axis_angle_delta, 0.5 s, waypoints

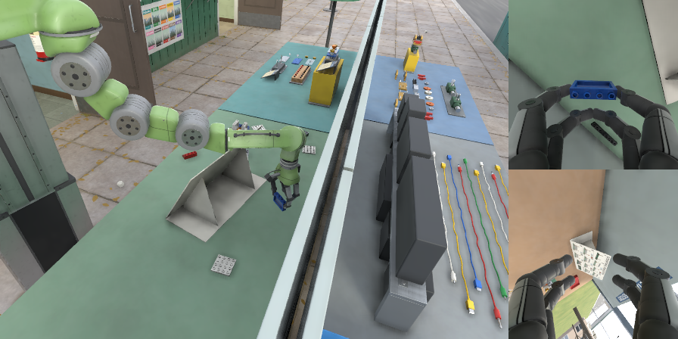R 566 -497 396, 63 -39 -67, 77 29 56, 59, tips 18 -38 147, 18 37 146, -18 38 146, -18 -38 147. L 504 577 106, 0 0 -100, -91 42 0, 56, tips 18 36 146, 18 -36 146, -18 -5 139, -18 5 139. Base. Camera 883 -191 880, -44 66 -61, 81 59 5

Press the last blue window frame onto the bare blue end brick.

right position: 0.0 0.0 0.0; gripper: 5.9; thumb: 0.0 0.0 -0.1; index: 0.0 0.0 0.0; middle: 0.0 0.0 0.0; ring: 0.0 0.0 0.0
left position: 0.1 0.0 11.0; rotation: -0.34 0.94 0.06 0.3; gripper: 4.2; thumb: 0.1 -4.0 -1.5; index: 0.0 5.4 -2.5; middle: 0.0 2.1 -1.3; ring: 0.0 -2.0 -1.3
base: 0.0 0.0 0.0
